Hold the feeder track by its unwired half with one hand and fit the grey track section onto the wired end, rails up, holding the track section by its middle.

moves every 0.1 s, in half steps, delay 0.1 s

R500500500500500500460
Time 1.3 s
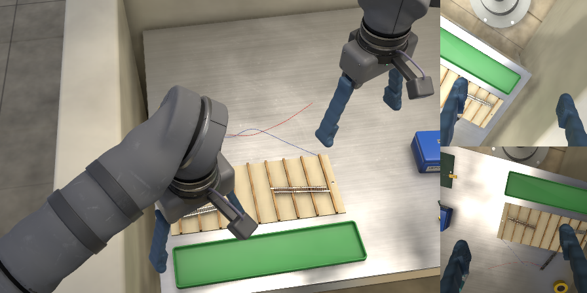C553 R552667384500600500415500448124e630618409 L489679339500600500415500448124e431634281

R483512501499514501460
R458532502496536507460
R434552504495556512460
R422560504493566513460
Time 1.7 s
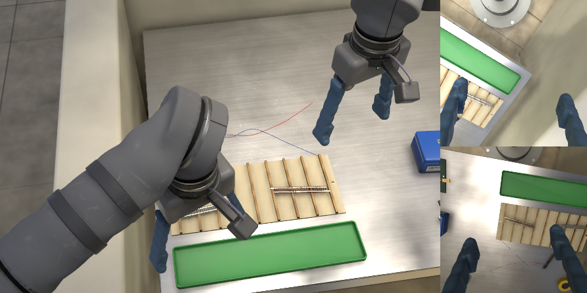C553 R547670384498600499409498459087e628620410 L489679339500600500415500448124e431634282

R419564502493570513460
R418566503492570512460
R418570503491570513460
R418570503488570513500
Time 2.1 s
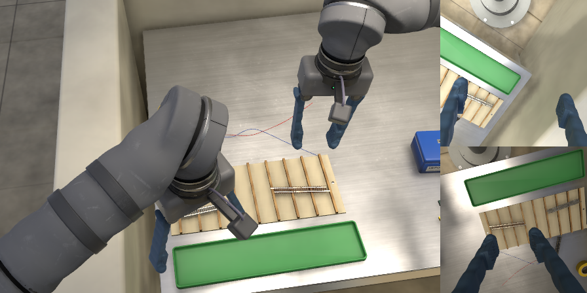C553 R534681385491600497400490499044e619630413 L489679339500600500415500448124e431634282

R418572503488570513500
R418574503485568513500e456586503
R418578503485568513500e456592500
R418580503483568512500
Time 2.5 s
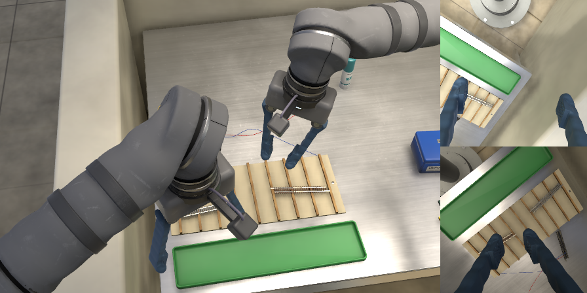C553 R520693385482598495409486540028e611642414 L489679339500600500415500448124e431634282

R419582504482568511500
R418584503481568512500
R418586503479568511500
R419588504478568509500
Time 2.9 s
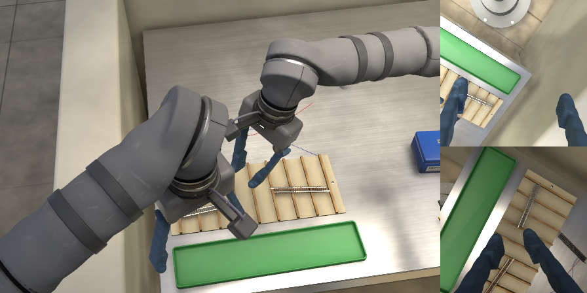C553 R506707386474596493433488573028e603657413 L489679339500600500415500448124e431634282

R419590504476568511500
R419590504476566511500
R435574502481552509500e472582468
R460544501489532506500e482552478
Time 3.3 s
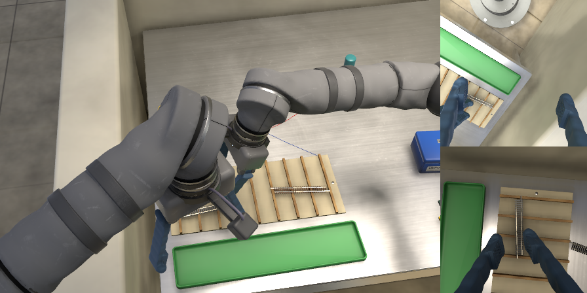C553 R492722386466594491467498594028e596673408 L489679339500600500415500448124e431634282

hold
hold
R500500500
hold
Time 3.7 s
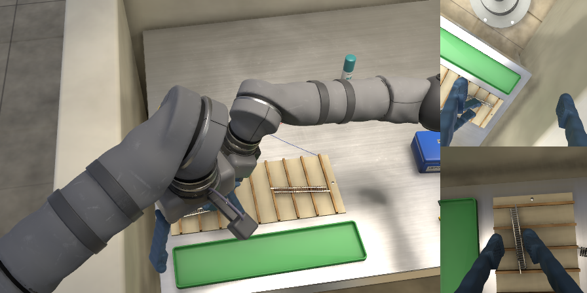C553 R489726387464593491477500597028e594679405 L489679339500600500415500448124e431634282

R500506500
R494528503
R490550505
R487558505
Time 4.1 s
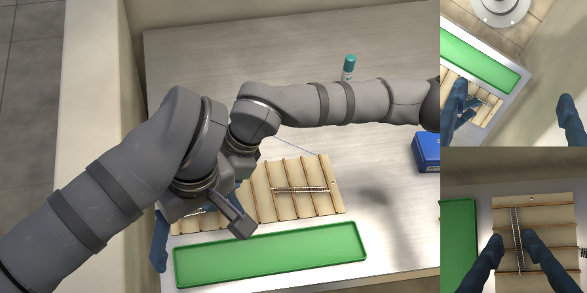C553 R488728387463593491476500597028e594680405 L489679339500600500415500448124e431634281

R492554503
R496542502
R499532501
R500518500
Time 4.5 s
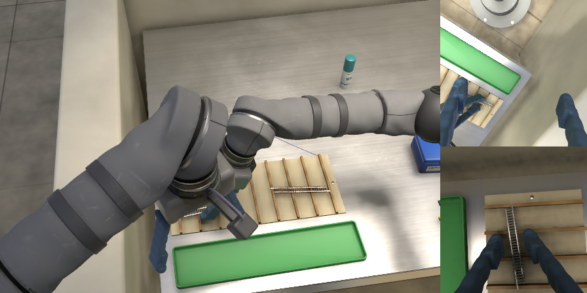C553 R487737387464593491476500597028e593684403 L489679339500600500415500448124e431634281

hold
R500502500
hold
hold
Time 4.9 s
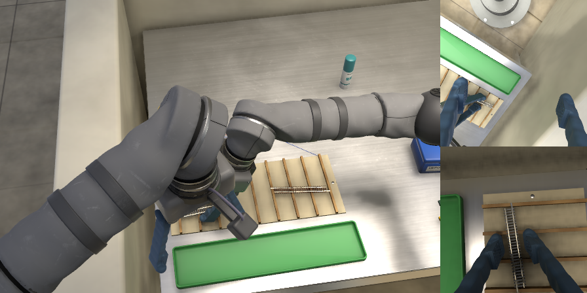C553 R487739387463593491476500597028e593686403 L489679339500600500415500448124e431634281

R500502500500500500490
R500502500500500500490
R500502500500500500490
hold
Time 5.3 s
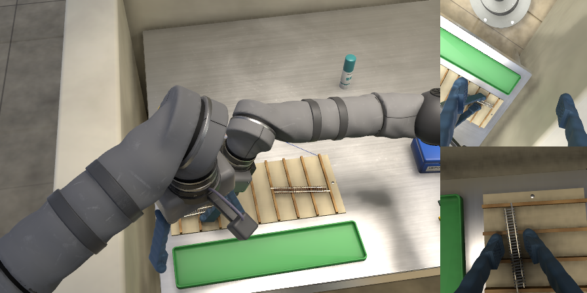C553 R487739387463593491476500597028e593686403 L489679339500600500415500448124e431634281

R500502500500500500490
R500500500500500500491
R500500500500500500492
hold
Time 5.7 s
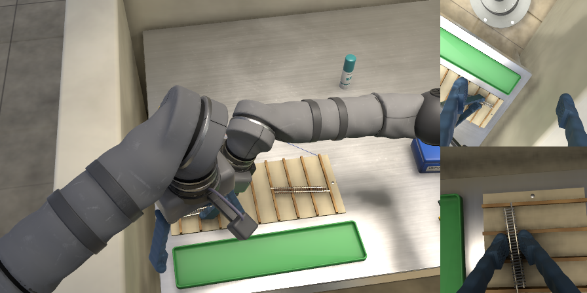C553 R487739387463593491476500597014e593686403 L489679339500600500415500448124e431634281

hold
hold
R500480503500502500500 L500500500500500500460
R502462510500506497500 L500500500500500500460
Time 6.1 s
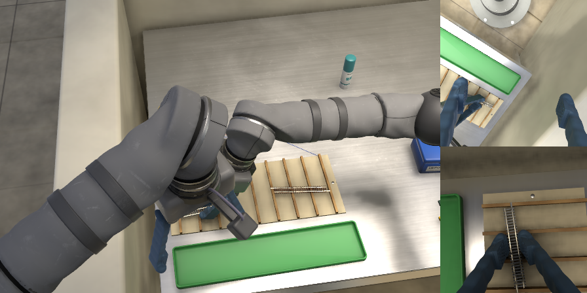C553 R487739387464593491476500597014e593686403 L489679339500600500415500448124e431634281

R505460532498522493500 L500500500500500500460
R509472555497540489500 L500500500500500500460
R511486573494554486500 L500500500500500500460
R512490582495560485500e487482502 L500500500500500500460
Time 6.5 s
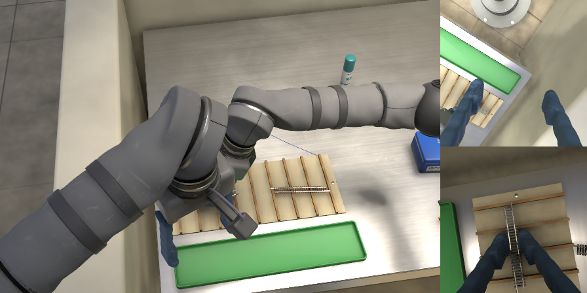C553 R488733393466594495491502600014e593682404 L489679339500600500415500448084e431634281

R513494583497560486500 L500500500500500500460
R513496583499562486500e485474502 L500502506500502500460
R512496584500562489500e485464505 L501516537506508500479
R512498584501562490500e483464503 L504534572508518500500
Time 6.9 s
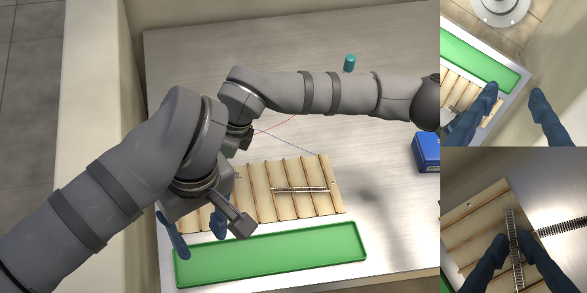C553 R490732408474597503528504596014e590678404 L489680340500600500414500448044e431634282

R513500586503562491500e483462503 L507548599511524500500
R514502584504562493500e482464502 L507552607514526499500
R514502584505562494500e480462501 L505554609516526501500
R513502583507562495500e477468498 L504556610517526499500
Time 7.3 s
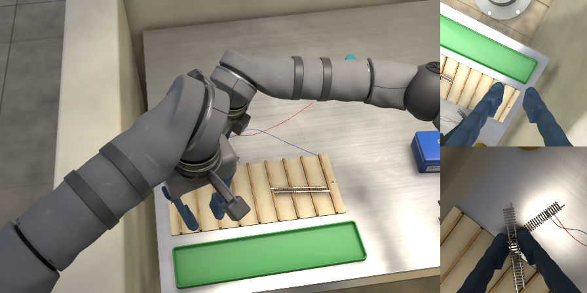C553 R492732422482598512561501579014e587672405 L490687356501600506408503460028e433638290

R513504586508562497500e474474495 L507558610516526501500
R513504586510562498500e471474493 L505560609517526502500
R514508584510562501500e468476490 L505562606517526502500
R512508584511562502500e466476487 L505564606517526502500
